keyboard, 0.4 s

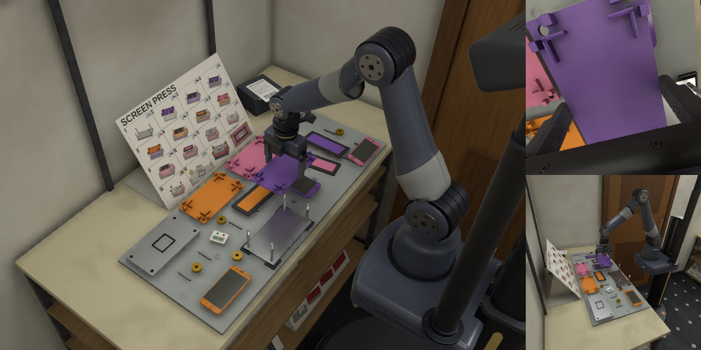R 56 1029 1063, 0 100 0, 80 0 -60, 99. Base. Camera 1153, 0 71 71, 100 1 0

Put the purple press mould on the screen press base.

> a12 r11 s92 x8
